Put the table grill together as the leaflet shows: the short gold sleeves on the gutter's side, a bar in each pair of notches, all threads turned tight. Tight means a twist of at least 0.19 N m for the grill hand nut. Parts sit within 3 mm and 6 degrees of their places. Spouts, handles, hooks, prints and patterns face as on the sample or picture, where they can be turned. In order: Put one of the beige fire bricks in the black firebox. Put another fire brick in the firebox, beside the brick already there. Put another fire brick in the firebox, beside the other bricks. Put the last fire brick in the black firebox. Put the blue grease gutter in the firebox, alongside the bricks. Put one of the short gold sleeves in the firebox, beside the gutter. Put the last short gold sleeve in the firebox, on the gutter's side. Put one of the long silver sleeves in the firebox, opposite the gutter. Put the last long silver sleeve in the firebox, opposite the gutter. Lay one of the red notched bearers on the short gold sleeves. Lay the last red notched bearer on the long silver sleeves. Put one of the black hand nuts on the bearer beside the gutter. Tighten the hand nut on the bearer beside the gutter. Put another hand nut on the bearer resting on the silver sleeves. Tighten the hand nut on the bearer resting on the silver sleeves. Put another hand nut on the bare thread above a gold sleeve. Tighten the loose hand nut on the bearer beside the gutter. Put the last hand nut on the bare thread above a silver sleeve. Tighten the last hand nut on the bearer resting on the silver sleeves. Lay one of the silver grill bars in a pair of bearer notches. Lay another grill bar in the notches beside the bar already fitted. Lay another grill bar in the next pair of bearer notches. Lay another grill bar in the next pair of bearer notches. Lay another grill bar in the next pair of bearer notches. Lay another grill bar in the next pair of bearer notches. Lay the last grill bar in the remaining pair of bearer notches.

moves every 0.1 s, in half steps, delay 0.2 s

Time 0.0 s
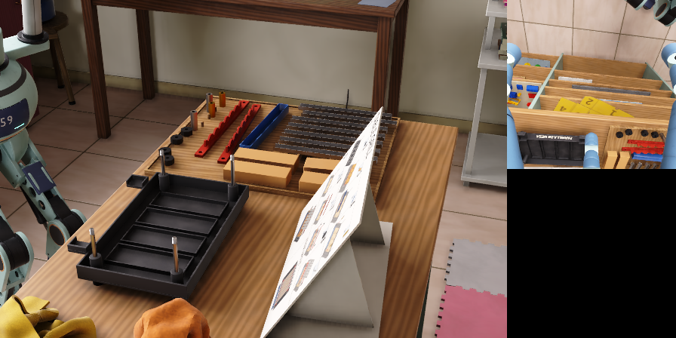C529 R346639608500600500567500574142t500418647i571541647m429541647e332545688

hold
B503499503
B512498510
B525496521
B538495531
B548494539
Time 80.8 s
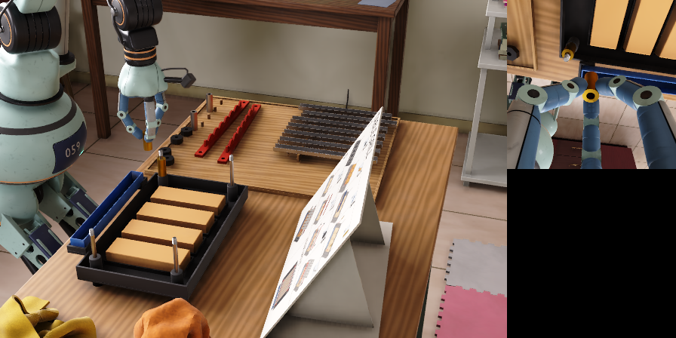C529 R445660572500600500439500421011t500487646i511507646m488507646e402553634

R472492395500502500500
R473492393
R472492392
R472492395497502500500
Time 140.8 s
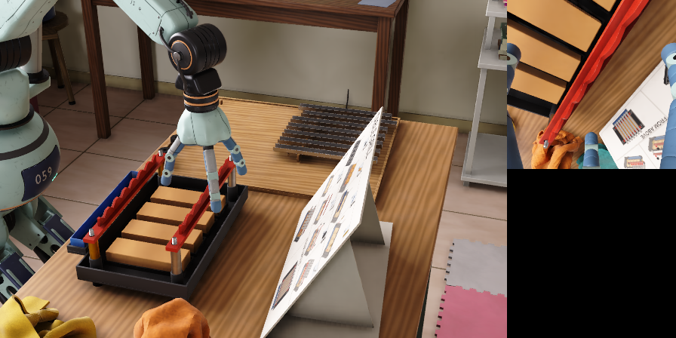C529 R478667536504600496596495471142t500418646i571541647m430541647e414573591

R490476528500496500500i491495499m509495499
R480474556500492500500t500509500i491495500m510495500
R472482583500488503500t500506500i490494500m511494500
R466492599500484503500t500505500i490494500m511494500
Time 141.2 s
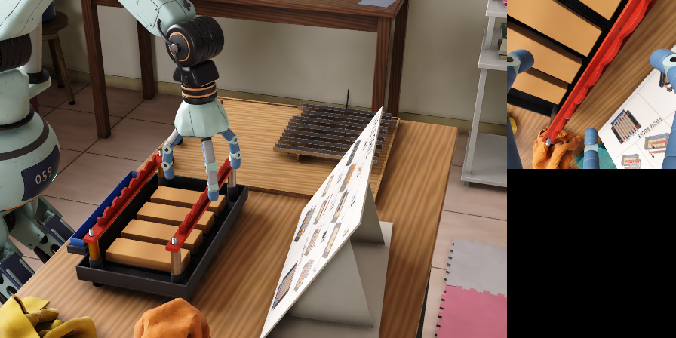C529 R477664539504600496596495472125t500430647i561536647m439535647e413570593

R464502605502484501500t500505500i490494500m510494500
R464510605503484503500t500506500i490494500m510494500
R464516605503484503500t500507500i490494500m510494500
R465522603503486503500t500508500i490494500m510494500
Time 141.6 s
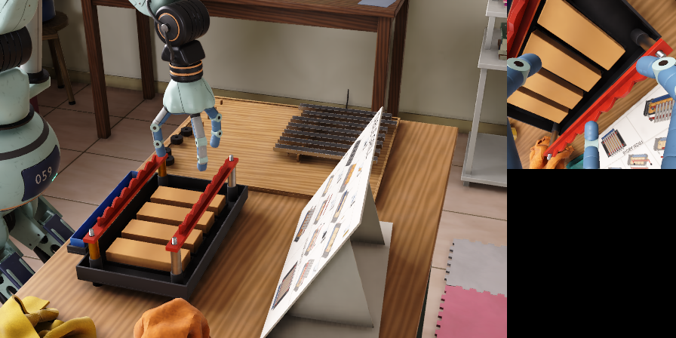C529 R469663562503600496599496484099t500438647i549528647m452528647e405559605

R465524603503486503500t500509500i490494500m510494500
R465530603503484503500t500509500i490494500m510494500
R465534600503484503500t500509500i489494500m510494500
R465538600503486503500t500511500i489494500m511494500
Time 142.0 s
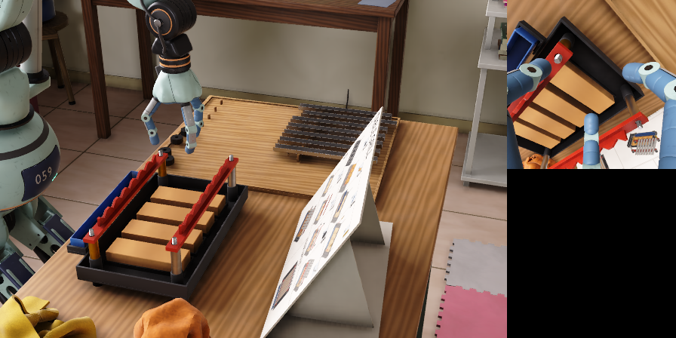C529 R462667582502600498600498494077t500447647i538522647m463521647e399552614

R466538599502486501500t500512500i490494500m509495500
R467540594502486501500t500512500i495497500m505497500
R472542585503488503500t500512500i496498500m503498500
R482540557503492503500t500503499i495497498m504497498
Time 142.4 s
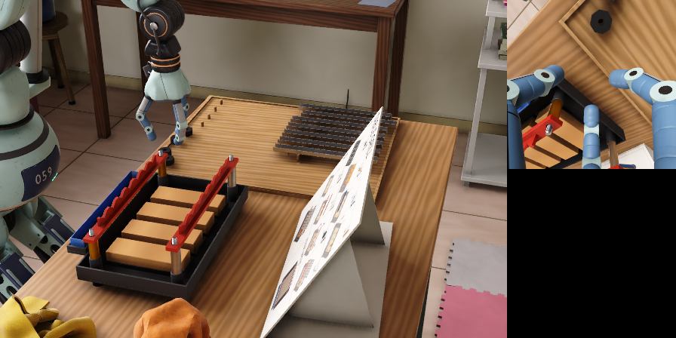C529 R453676606501600498600499506046t500462647i524514647m476514647e396550620

R489536530503494500500t500512495i482490492m517490492
R494522511t500504499i496498499m504498499
Rt500512497i489494495m511494495
Rt500499503i509505504m491505504
